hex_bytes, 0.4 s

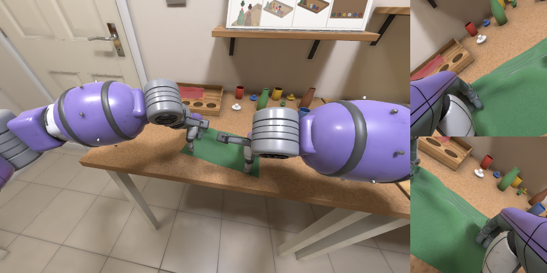R 131 345 276, 0 100 0, 35 0 94, 52, tips 15 13 124, 21 81 125, 4 80 125, -13 81 121. L -34 334 345, 0 100 0, -29 0 -96, 49, tips 15 -16 125, 21 -79 126, 4 -80 125, -12 -81 122. Base. Head 8 42. Camera 360, 0 67 74, 100 0 0

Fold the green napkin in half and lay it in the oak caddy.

8008008008008008007198008008007FE80080C7F17FE7FE8008008007F880F82B80080082A76A800800800800800800800800800800800800800800800800800
